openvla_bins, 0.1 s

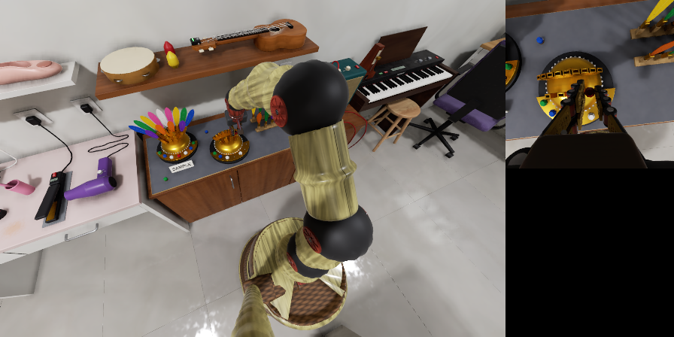R -90 -202 888, -11 18 98, 95 -26 16, 18. Base. Camera 809, 0 -51 -86

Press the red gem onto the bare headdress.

126 147 127 128 123 121 0 128 128 128
